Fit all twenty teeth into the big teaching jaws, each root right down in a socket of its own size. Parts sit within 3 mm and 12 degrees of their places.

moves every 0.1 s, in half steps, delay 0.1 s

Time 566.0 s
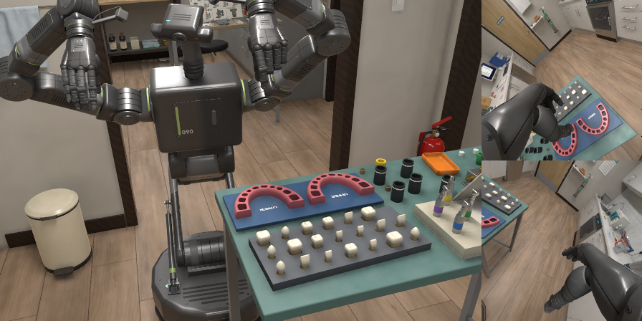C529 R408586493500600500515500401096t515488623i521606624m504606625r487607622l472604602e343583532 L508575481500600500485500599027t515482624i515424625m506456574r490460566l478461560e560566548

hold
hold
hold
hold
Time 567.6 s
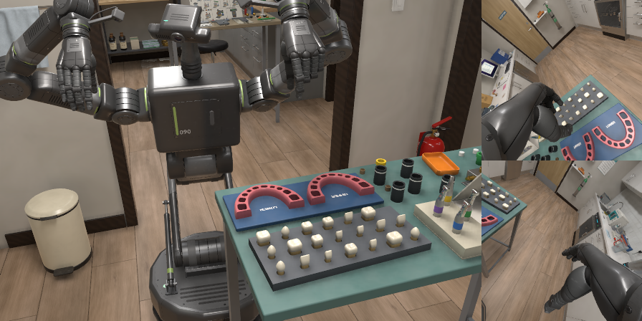C529 R407586493500600500515500401096t515488623i521606624m504606625r487607622l472604602e341584532 L528577464500600501481499598027t515482624i515424625m506456574r490460566l478461560e561571543

L575592447500494500500
L577600448
L577600448499496498500
L574600448498496501500
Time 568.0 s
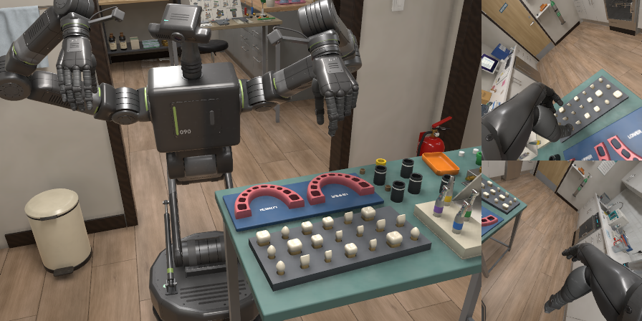C529 R407586493500600500515500401096t515488623i521606624m504606625r487607622l472604602e341584532 L544595453500600501477499597027t515482624i515424625m506456574r490460566l478461560e568581541

L572598449498494501500e517548486
L574598448e510544484
L575598447499496498500e504548476
L574600448499496498500e497550471
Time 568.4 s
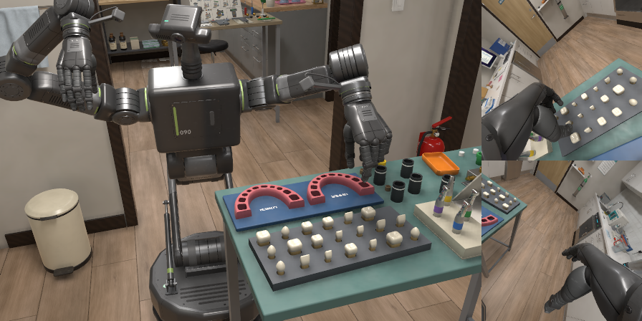C529 R407586493500600500515500401096t515488623i521606624m504606625r487607622l472604602e341584532 L559617442499600501474499597027t515482624i515424625m506456575r490460566l478461560e572592538

L569596449497494500500e492548471
L557578459
L540554470
L520526484499498498500
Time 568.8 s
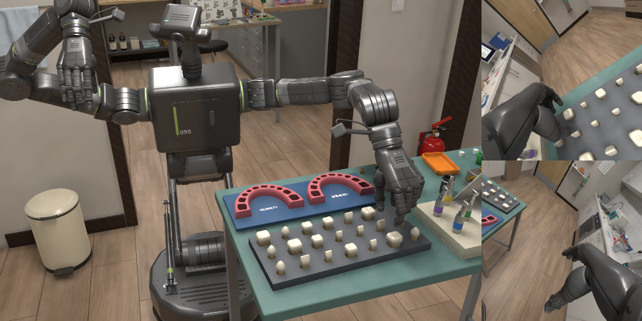C529 R407586493500600500515500401096t515488623i521606624m504606625r487607622l472604602e341584532 L574637431500600501471499596027t515482624i515424625m506456575r490460566l478461560e571602532

L507508497
hold
hold
hold
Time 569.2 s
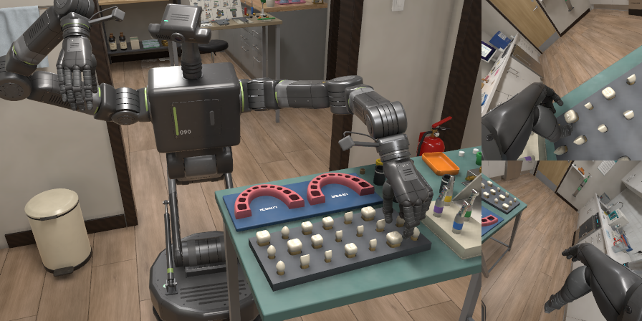C529 R407586493500600500515500401096t515488623i521606624m504606625r487607622l472604602e341584532 L577641429500600500470500596027t515482624i515424625m506456575r490460566l478461560e570604530

hold
L497498500
L494496499
hold
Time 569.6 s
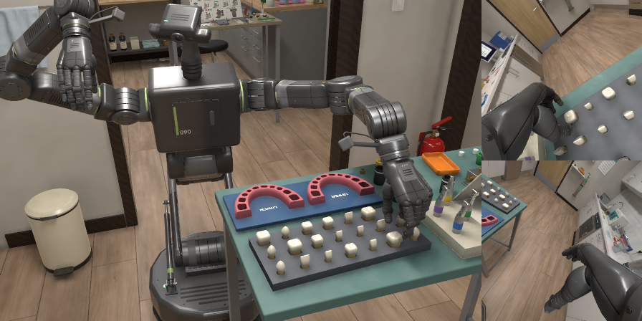C529 R407586493500600500515500401096t515488623i521606624m504606625r487607622l472604602e341584532 L577641429500600500470500596027t515482624i515424625m506456575r490460566l478461560e569604530

hold
hold
L502520506t500496500i500502500
L503538507498502501500t500494500i500504500
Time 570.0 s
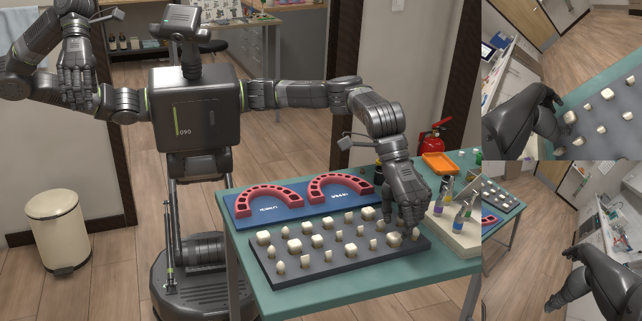C529 R407586493500600500515500401096t515488623i521606624m504606625r487607622l472604602e341584532 L576641429500600500470500596027t515482624i515424625m506456575r490460566l478461560e569604530

L504536505t500494500
L503516503t500495500i500504500
L498504501t500496500i500504500
Lt500496500
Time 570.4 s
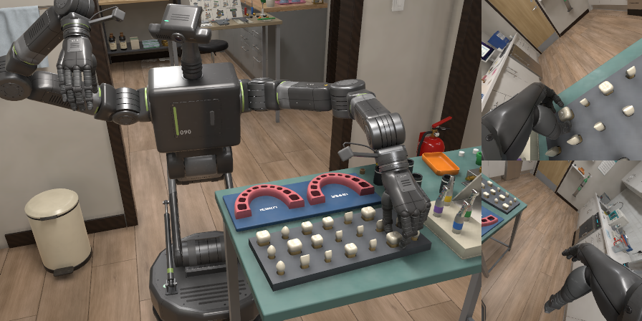C529 R407586493500600500515500401096t515488623i521606624m504606625r487607622l472604602e341584532 L577647429500600500471500596018t515475625i515428625m506456574r490460566l478461560e571607531

Lt500496500i500504500
Lt500495500i500504500
Lt500495500i500504500
Lt500501500i500504500
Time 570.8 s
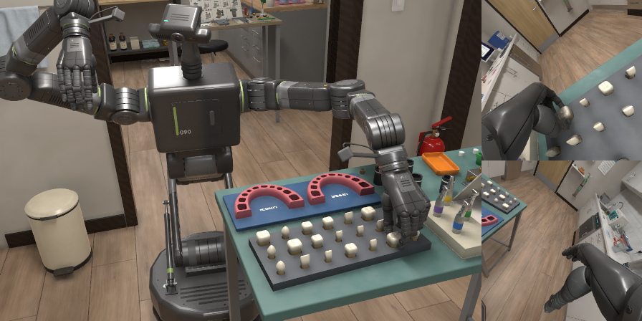C529 R407586493500600500515500401096t515488623i521606624m504606625r487607622l472604602e341584532 L577647429500600500471500596012t515471625i515432625m506456574r490460566l478461560e571607531

Lt500498499i500501500
L500494503t500494498i500504499m500500499r500500499l501500499
L500482503t501488497i501508498m500500497r500500497l501500497
L500464503500502500500t501488497i501511497
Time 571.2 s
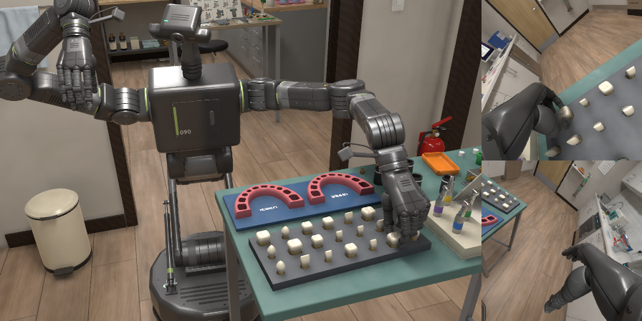C529 R407586493500600500515500401096t515488623i521606624m504606625r487607622l472604602e341584532 L577647429500600500471500596010t515470624i515433625m506456574r490460566l479461559e571607531

L498448507500510500500m500500497r500500497
L498442514500520500500m500500497r500500497l500500498
L501446533500536500500m500500497l500500498
L500456551500552500500m500500497r500500497l501499498e530492537
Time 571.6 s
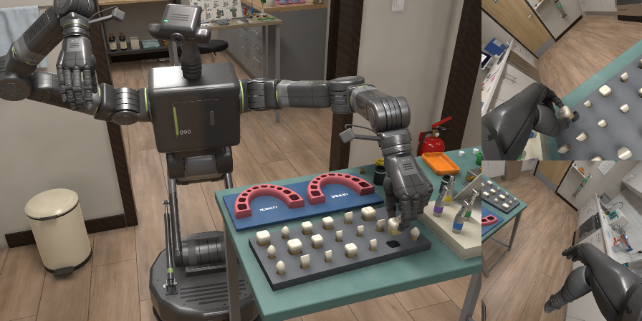C529 R407586493500600500515500401096t515488623i521606624m504606625r487607622l472604602e341584532 L576637431500600500481500598009t515469624i515434625m506456570r490460562l479461556e571604531

L498470574500562500500m500500497r500500497l501499498
L496480591500566500500
L498492599501566502500m500500497r500499497l500500498
L497498598501566502500
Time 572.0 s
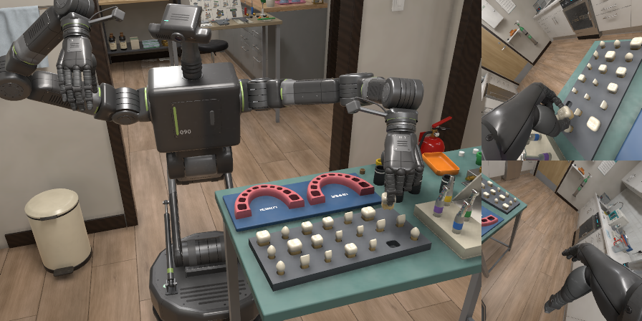C529 R407586493500600500515500401096t515488623i521606624m504606625r487607622l472604602e341584532 L576631447500600499525500597009t515469624i515434625m506456567r491460559l479460553e580604542

L495500599501568502500m500500497l500499498
L493500600501568502500e527514550
L493498600501568502500i502511497m500499498r499499499l500499499
L495498596501566502500
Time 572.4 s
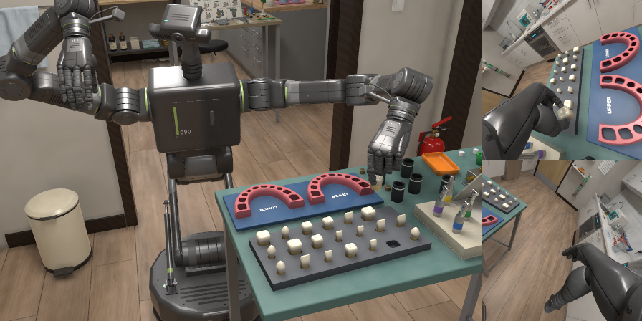C529 R407586493500600500515500401096t515488623i521606624m504606625r487607622l472604602e341584532 L575632467500600499567501574009t515469624i515434625m506456563r491459557l479459551e587609554

L495502583501560502500
L497504567503550500500
L495502542503534500500
L498502522503518500500
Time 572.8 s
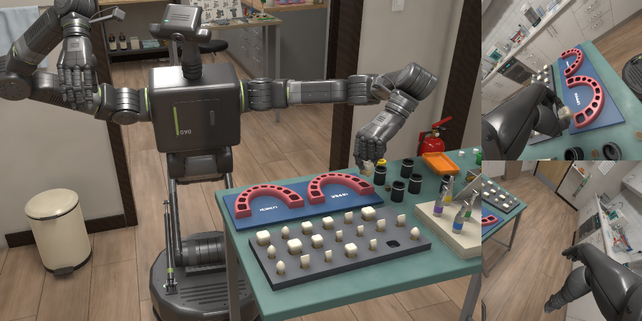C529 R407586493500600500515500401096t515488623i521606624m504606625r487607622l472604602e341584532 L575632482500600499591501542010t515469624i515434625m506455563r490458556l479458551e590611560

L498500510
hold
hold
L498498501500502500500
hold
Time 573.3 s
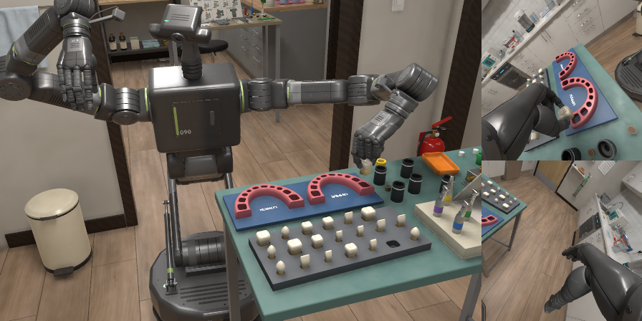C529 R407586493500600500515500401096t515488623i521606624m504606625r487607622l472604602e341584532 L575632484499600500593501538010t515469624i515434625m506455563r490458556l479458551e590612560

L498498501500500500500
L500500503
L503518503498498507500
L505536503496498511500
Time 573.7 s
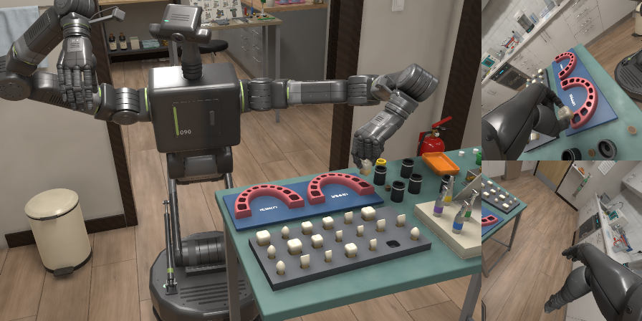C529 R407586493500600500515500401096t515488623i521606624m504606625r487607622l472604602e341584532 L575633484499600500593501537010t515469624i515434625m506455563r490458556l479458551e590612560

L504542502498498510500
L501534502e504506512
L498524501e502504509
L497518503e502504506
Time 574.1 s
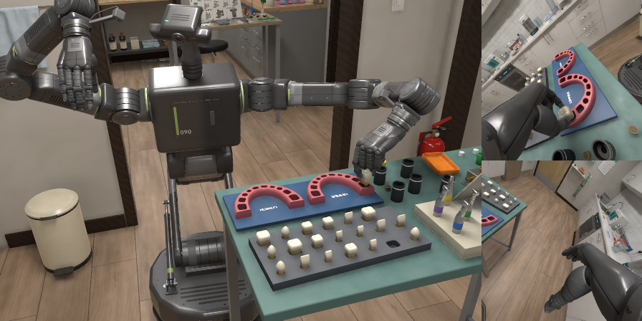C529 R407586493500600500515500401096t515488623i521606624m504606625r487607622l472604602e341584532 L575641484493600499592507538010t515469624i515434625m506455563r490458556l479458551e592615563

L497516503
L500514503
hold
hold
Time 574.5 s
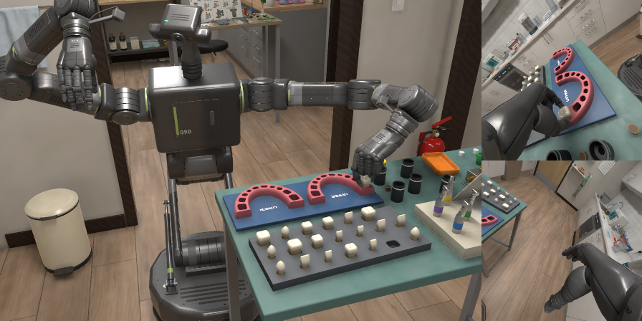C529 R407586493500600500515500401096t515488623i521606624m504606625r487607622l472604602e341584532 L575645484493600498592507538010t515469624i515434625m506455563r490458556l479458551e592616564

L498498501
hold
Lt500492498i501508498r500499500
L498498501500498500500t500497499i500503499
